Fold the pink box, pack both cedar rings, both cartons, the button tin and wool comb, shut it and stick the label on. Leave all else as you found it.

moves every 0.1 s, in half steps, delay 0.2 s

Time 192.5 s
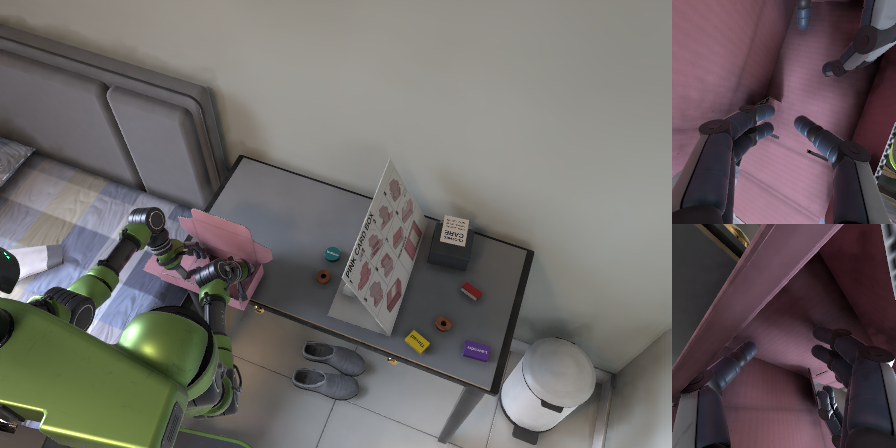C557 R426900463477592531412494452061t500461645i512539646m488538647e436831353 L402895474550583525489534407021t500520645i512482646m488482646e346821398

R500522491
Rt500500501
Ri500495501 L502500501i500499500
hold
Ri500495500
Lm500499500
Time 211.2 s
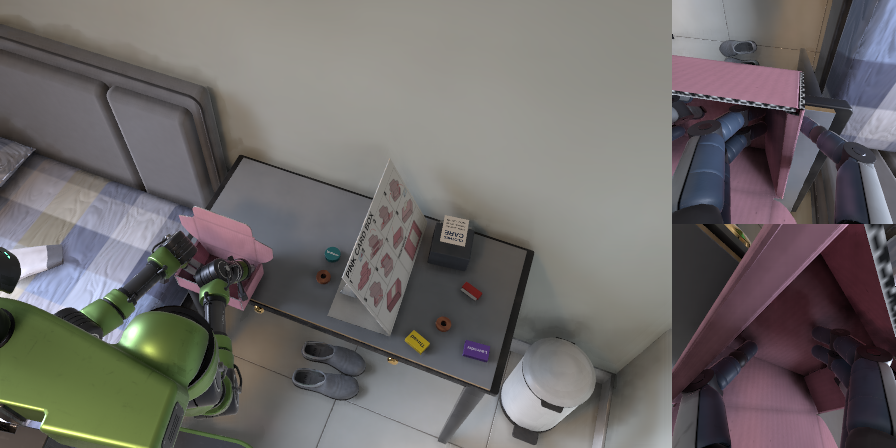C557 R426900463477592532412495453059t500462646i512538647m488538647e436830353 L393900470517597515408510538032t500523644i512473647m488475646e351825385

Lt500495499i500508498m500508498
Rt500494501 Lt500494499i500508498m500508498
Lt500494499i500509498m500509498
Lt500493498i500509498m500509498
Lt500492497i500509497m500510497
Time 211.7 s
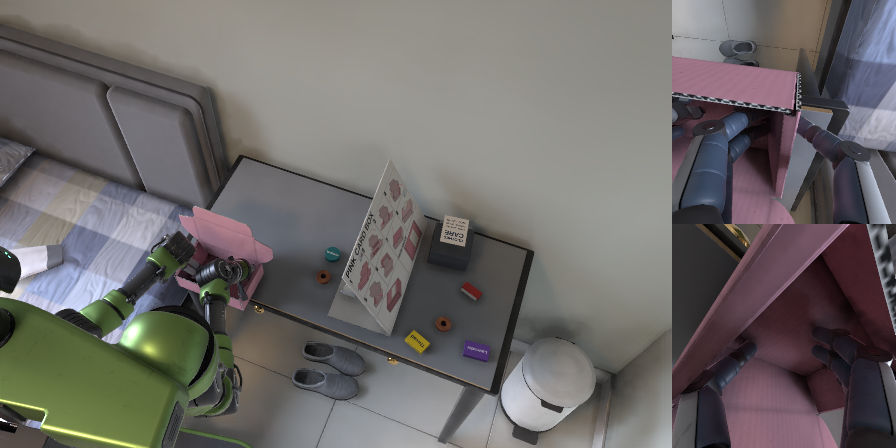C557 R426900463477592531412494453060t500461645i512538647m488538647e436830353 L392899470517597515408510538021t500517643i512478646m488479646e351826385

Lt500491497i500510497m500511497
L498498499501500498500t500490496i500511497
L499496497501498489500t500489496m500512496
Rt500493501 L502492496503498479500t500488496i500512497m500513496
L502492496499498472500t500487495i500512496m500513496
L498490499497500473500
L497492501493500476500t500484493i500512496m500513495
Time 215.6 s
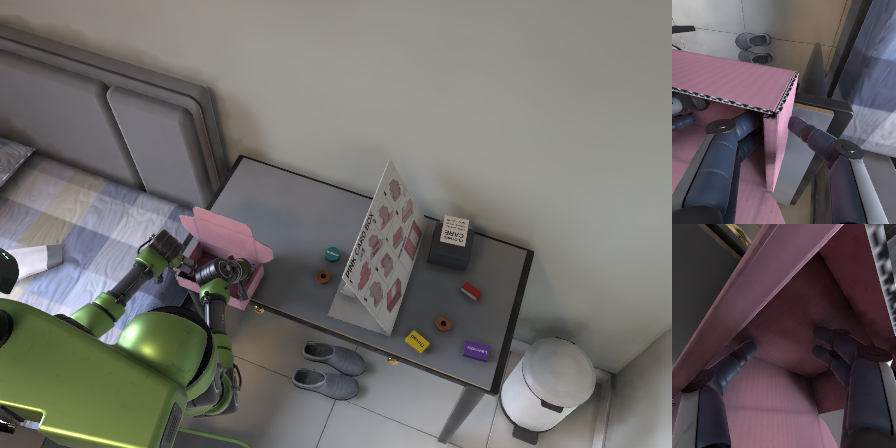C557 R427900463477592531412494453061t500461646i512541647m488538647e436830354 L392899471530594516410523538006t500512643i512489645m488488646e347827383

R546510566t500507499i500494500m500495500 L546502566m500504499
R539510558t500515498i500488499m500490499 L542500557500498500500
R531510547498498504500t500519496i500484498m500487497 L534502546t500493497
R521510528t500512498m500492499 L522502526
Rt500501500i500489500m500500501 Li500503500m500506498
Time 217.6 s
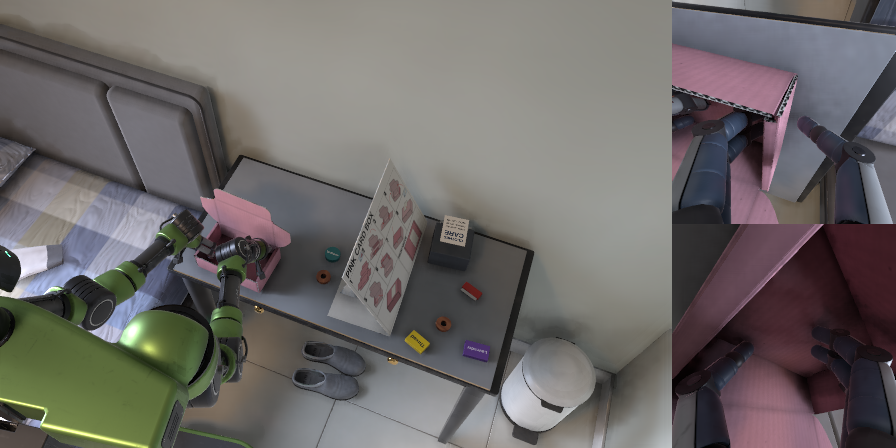C557 R438900480477592531412494452063t500457645i512538647m488538646e438825370 L403899487530594516410523537030t500523645i512477646m488475646e359816401

Rt500498501
L500496500498502499500
Rt500499501 L498478504495506497500
Rt500499501 L496460507488510493500
Rt500500501 L495446509483512489500
L494446511478512486500
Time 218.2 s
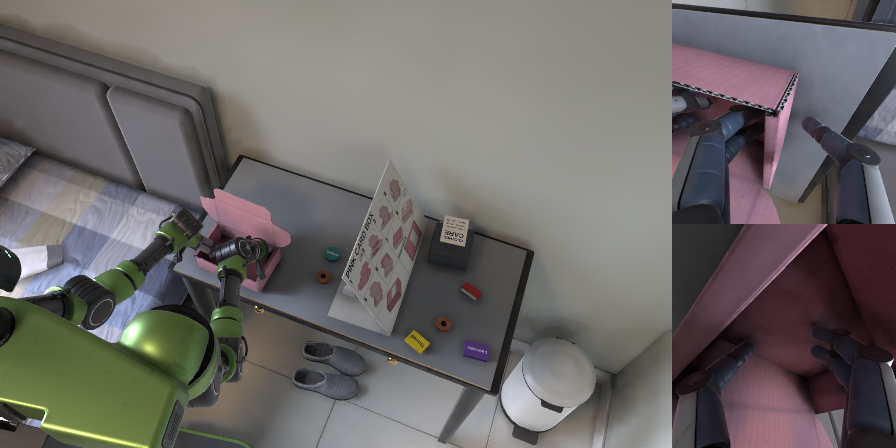C557 R438900480477592531412494452063t500458646i512539647m488538646e438825370 L403899487531594515410524537039t500529645i512473647m488472647e359816402

L494452511475510484500
Rt500501500i500499500 L493460512473510483500
L486470517471510486500
Rt500502500 L479482521473510492500
L478498520479508497500
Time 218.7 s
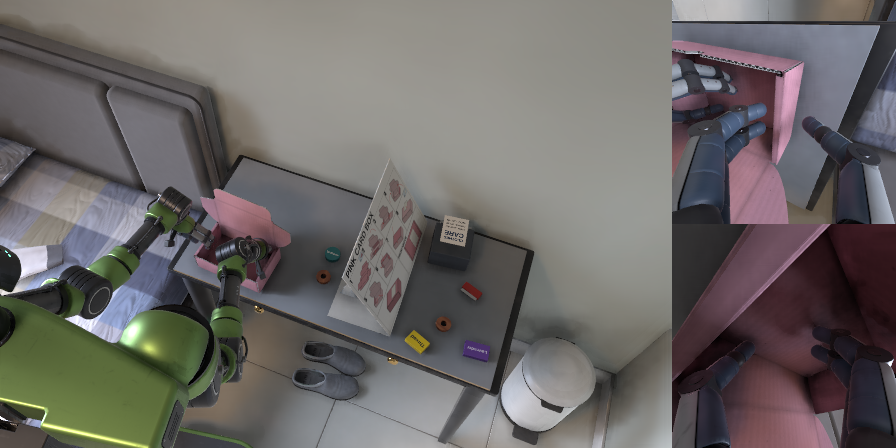C557 R438900480477592531412495452062t500459646i512539647m488538646e438825370 L402888489541591497417539539039t500529645i512473647m488472647e356813407

L481510514486506501500
Rt500503500 L487516507
Ri500498500 L492518502
L496516498
Rt500504500 L497516496
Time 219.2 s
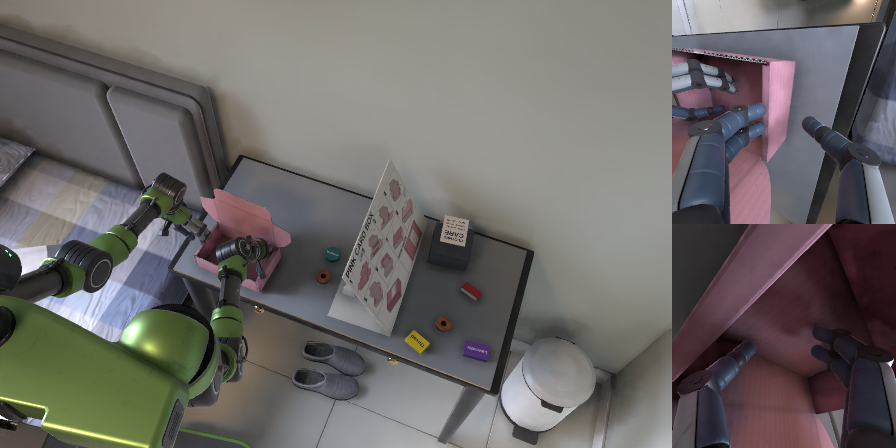C557 R438900480477592531412495452062t500459646i512539647m488538646e438825370 L398888492542589484419545538039t500529645i512473647m488472647e357803418

L499518497
R498510495 Li500503500
Rt500505500 L500510496i500504500m500503499
Ri500498500 L500504496i500506500m500505499
Rt500505500 L500496496
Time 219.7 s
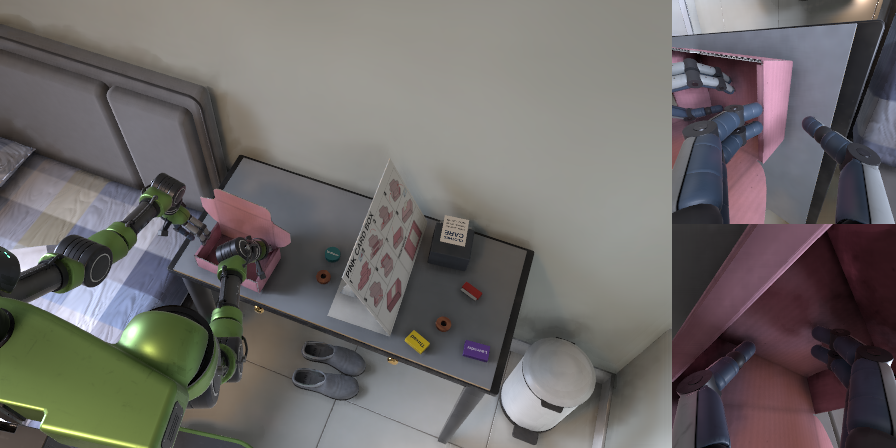C557 R438900480477592531412494452062t500459645i512538647m488538646e438825371 L398890492543589483420546538043t500529645i512468646m488469647e357801421

Rt500505500 L500488496i500507500m500505500
Rt500505500 L500478496m500505500
Rt500505500 L499470497m500503500
Rt500505500 L499472497i500501500m500499500
Li500498500
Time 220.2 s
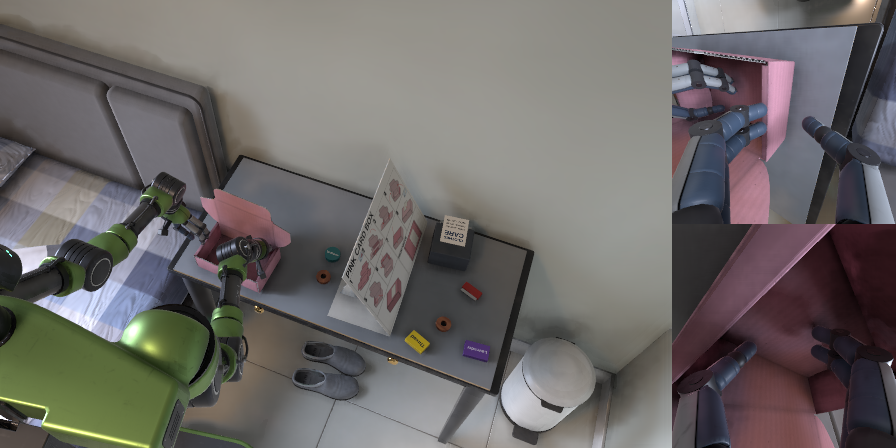C557 R438900480477592531412494452060t500460645i512538647m488538646e438825371 L398888492542589483419545538037t500529645i512474647m488474646e357803419

Rt500505500 Li500497500
hold
Lm500499500
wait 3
L497498496
Rt500503500i500499500
Rt500502501
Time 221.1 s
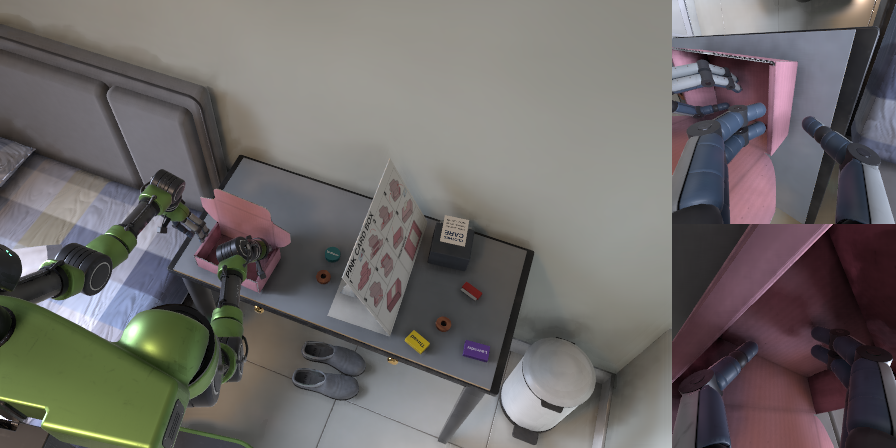C557 R438900480477592531412494452058t500462645i512538647m488538646e438825371 L398885492542589483419545538040t500529645i512472647m488472646e357805417

L499498497
hold
Ri500500501
Ri500501500
R494496494496504503500t500495500i500506500m500505500 L501492498
R489474494494512503500t500494500i500507500 L499480497
R490436490494514503500t500494500 L499468497
R495390481i500502500 L499462497
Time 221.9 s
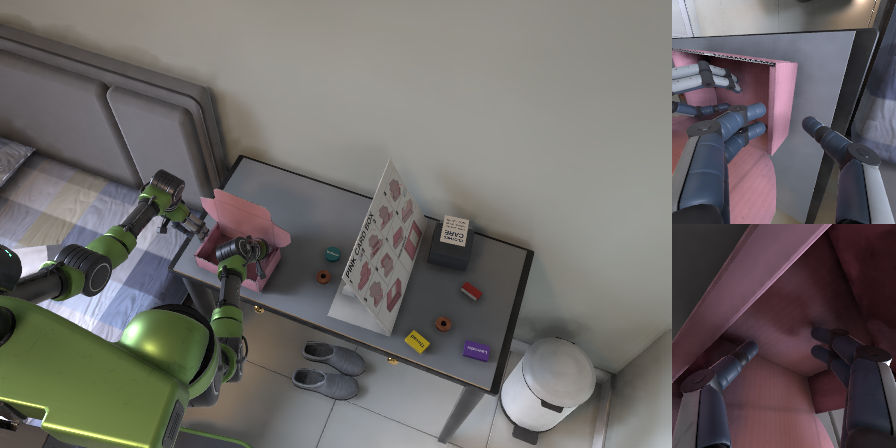C557 R438900480477592531412494453060t500462646i512538647m488538646e438825370 L398885492542589483419545538040t500529645i512472647m488472646e356805417

R485374464501510507500 L497460496501500498500
R470384451506516517500 L498460495
R454414452511526529500 L493462496504498497500
R444446460516536541500 L487464495507498495500
R447470473520544547500 L479470493510496494500
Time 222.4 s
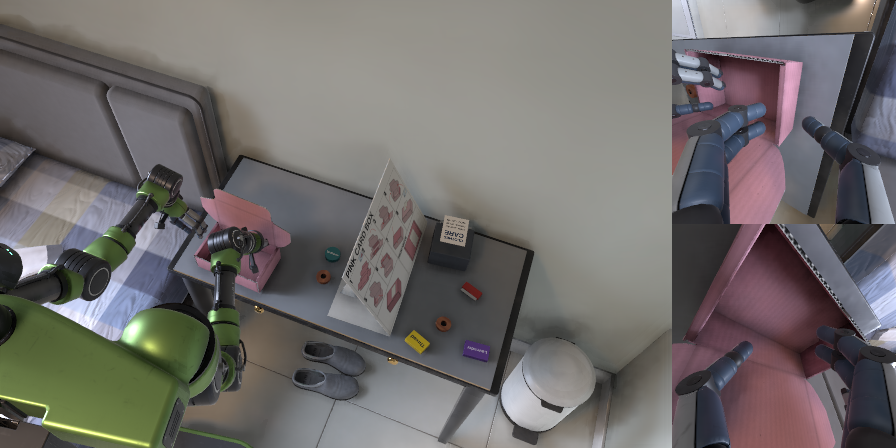C557 R435882475476592532409490461070t500456646i512543647m488542646e437828364 L398878492542589484419545538040t500529645i512472647m488472646e355808415

R452480480520550550500 L474474490511496492500
R460482485518552551500 L471476491511494492500
R467480489518554551500 L469478490511494492500
R478480490516554550500 L467480489511494492500
R488482489514554549500 L466480488511494492500
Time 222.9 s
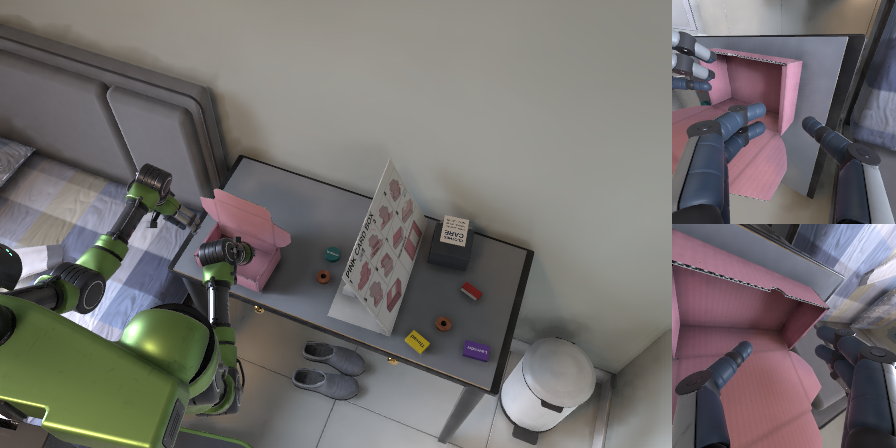C557 R426875471464579550407468483070t500456646i512543647m488542646e437831353 L395873491545588490420546539040t500529645i512472647m488472646e351814408

R497480489512556548500 L466482488511494492500
R504482489511556547500 L465482490508492493500
R509482487511558547500 L465482490508492493500
R514484487511558547500 L467482489508492493500
R522486485509560546500 L467482489508494493500
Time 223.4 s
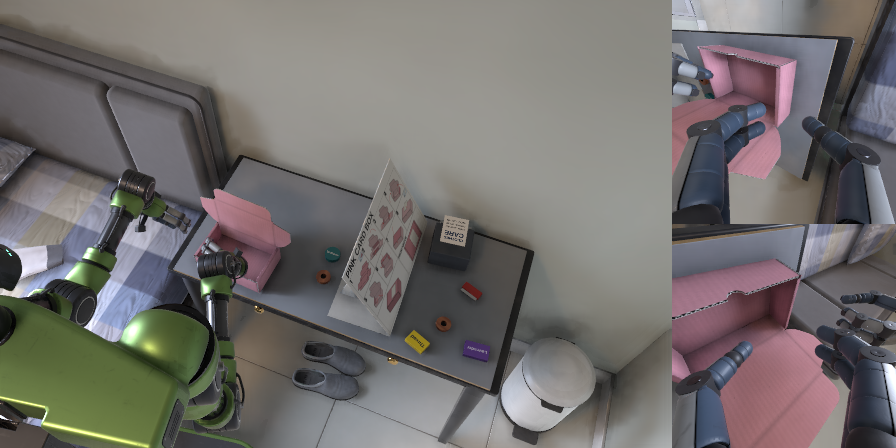C557 R422870469464558573424436514070t500456646i512543647m488542646e438832345 L388868489551586499421547539040t500529645i512472647m488472646e346820401

R529488481507560545500 L466482488507494495500
R534490480505560544500 L466484488507494495500
R538492477505560544500 L466484488509494496500
R541494475504560543500 L466484488507492495500
R543498471504562543500 L466484491507492495500
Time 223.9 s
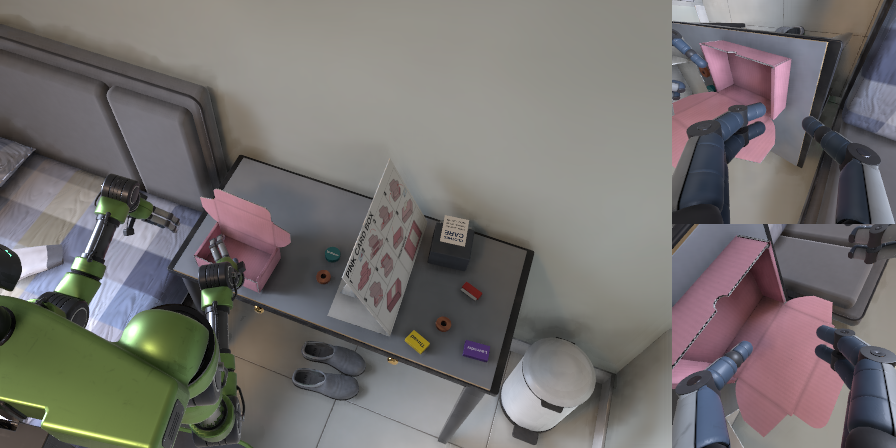C557 R426867467479546587455417533070t500456646i512543647m488542646e438833338 L382865488554584506421548538040t500529645i512472647m488472646e342823395

R547500469502562542500 L467484489507492495500
R549502465502562542500 L465484490506492497500
R551506462500562541500 L465484490506492497500
R552506460500562541500 L465484490506494497500
R554510457498564540500 L466484491506494497500
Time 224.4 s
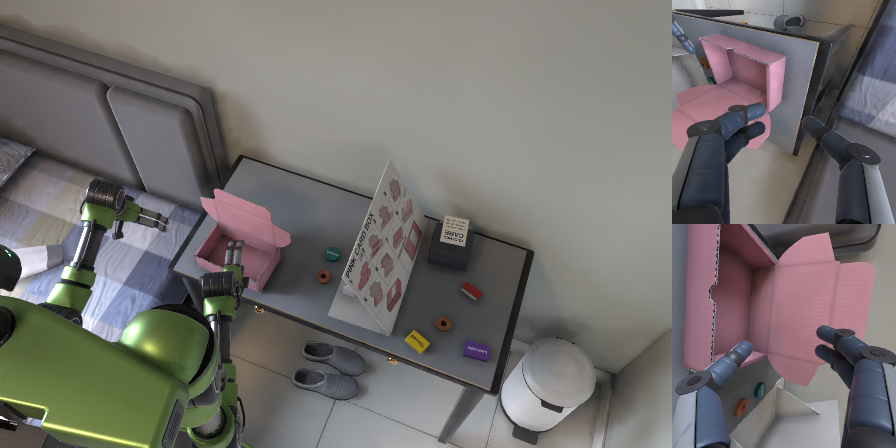C557 R437867461508541591502409541070t500456646i512543647m488542646e439833332 L374862486556582514420549536040t500529645i512472647m488472646e338826389

R555512455498564540500 L466486491506492497500
R545510461499552531500 L473488492505494496500
R526508473498532520500
R512502486
hold
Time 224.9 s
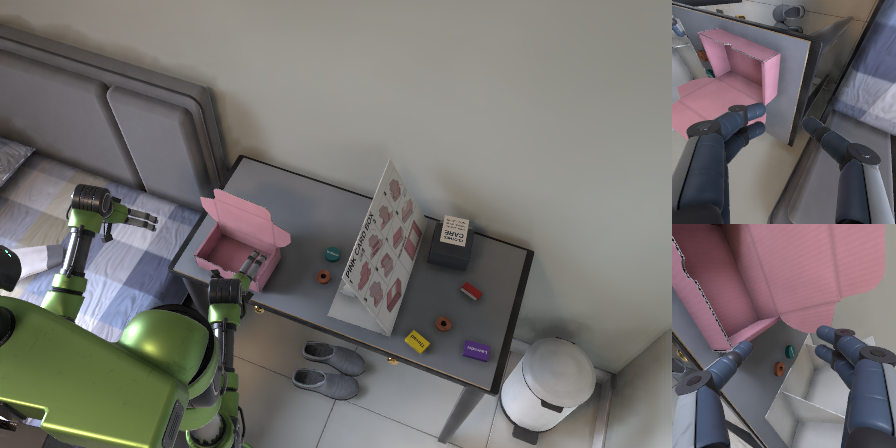C557 R448869453533548581543416532070t500456646i512543647m488542646e439833327 L367859484557580520420549534040t500529645i512472647m488472646e336828385

hold
hold
R513498484503520511500 L489494496503496499500
R528500470504540523500 L476490494504494497500
R541504454503556531500 L468486492504492497500
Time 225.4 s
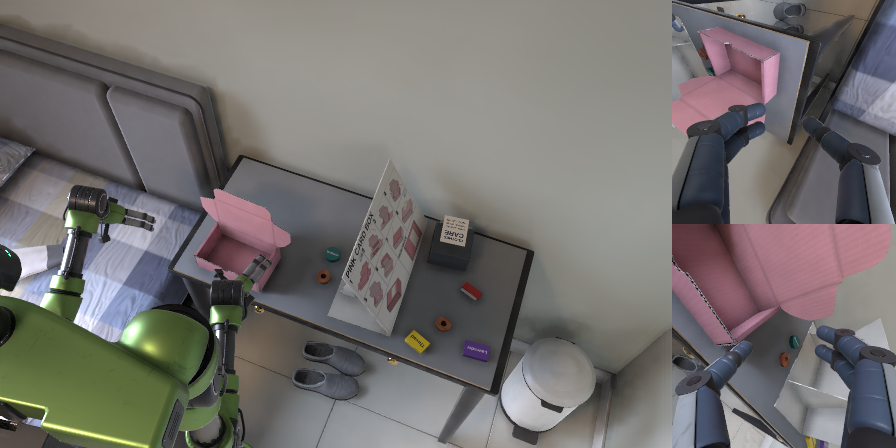C557 R449869452536549579548417530070t500456646i512543647m488542646e439832326 L366859484558579520420550534040t500529645i512472647m488472646e335828384

R548510446500562537500 L464486491505492496500
R550516443498564537500 L465486492505492496500
R550518443498566537500 L465486492506492497500
R548518442498566537500 L465486492506492497500
R547518439499566536500 L464486491505492498500
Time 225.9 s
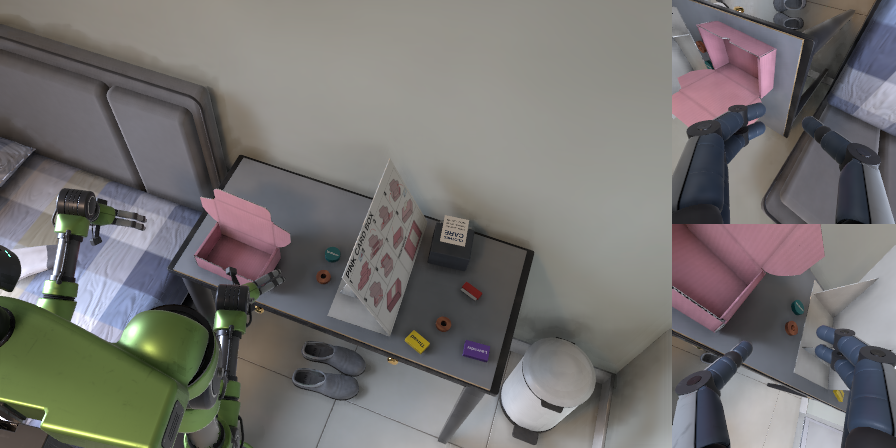C557 R458871442552559562572431506070t500456646i512543647m488542646e438832323 L360856483558577526420551531040t500529645i512472647m488472646e333829381

R547516439499566536500 L464488491504492497500
R545514440499566536500 L463488493504490497500
R546512441499566536500 L463488493505490496500
R545512443500566534500 L463488493505490496500
R547510444500568532500 L465488492504492497500
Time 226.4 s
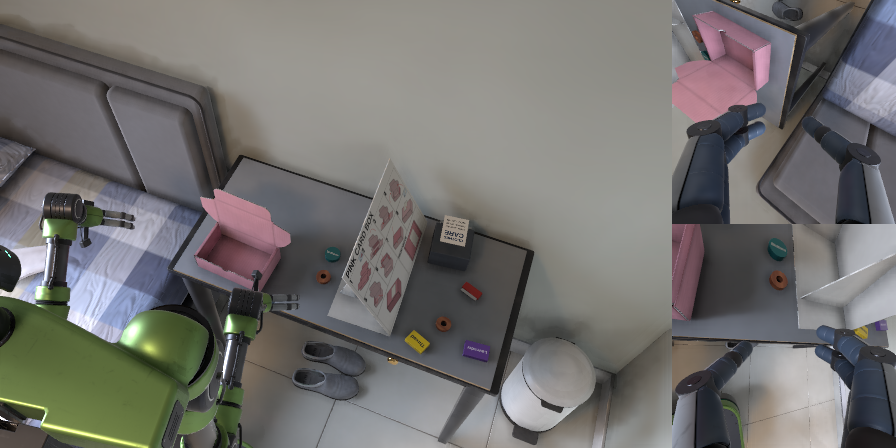C557 R468875430557574535582451470070t500456646i512543647m488542646e437832320 L353854482558575532419551528040t500529645i512472647m488472646e332830378

R547508444500568532500 L465488492504492497500
R551504446503568531500 L465488492504492497500
R551502448503568531500 L464490491504490497500
R553502449506568531500 L464490491504490497500
R552500451506568531500 L464488491504490497500
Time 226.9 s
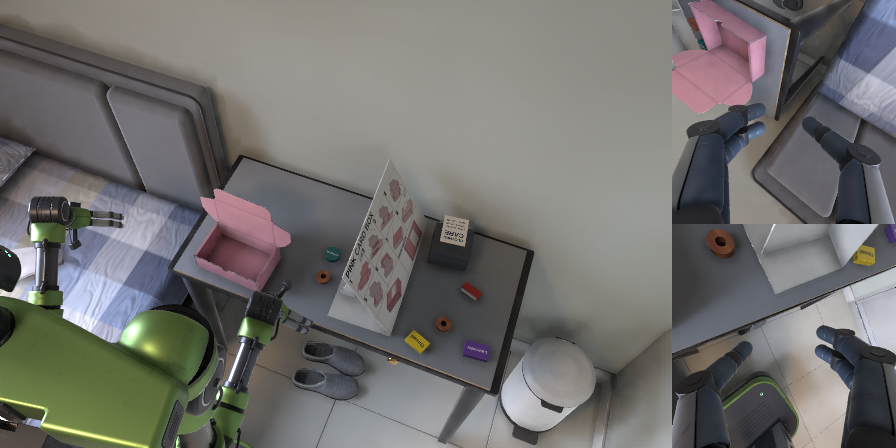C557 R477877419549587511569469434070t500456646i512543647m488542646e434832320 L346852481558573537418552524040t500529645i512472647m488472646e330831375

R552498451507568529500 L464488491504492497500
R551494453507568529500 L465488490504492497500
R548494454509568530500 L465488490504492497500
R545492456509568530500 L465488490504490497500
R539490458510566531500 L466488488504490497500
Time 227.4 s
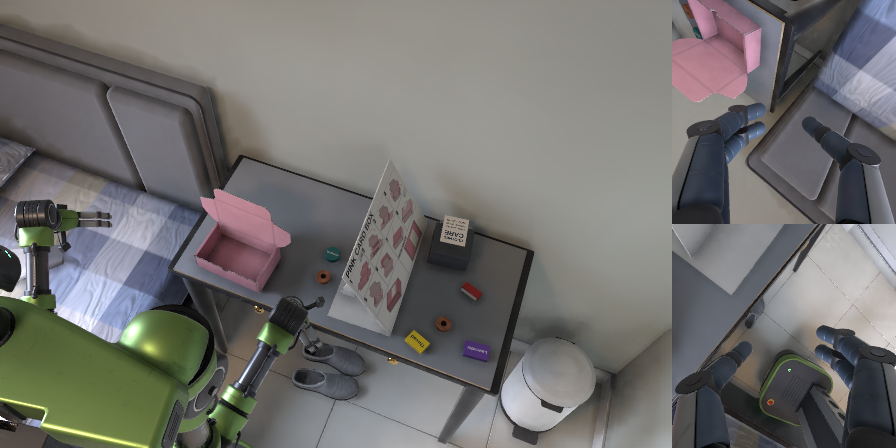C557 R487878409530595495535484408070t500456646i512543647m488542646e432832322 L339850480556571543418553520040t500529645i512472647m488472646e329831372

R533488461512566532500 L467486486504490497500
R527488464514566533500 L467484486505492498500
R519486469513564535500 L468484484505492498500
R510484474515564536500 L468484484505492498500
R503482479515562538500 L469484481505492498500
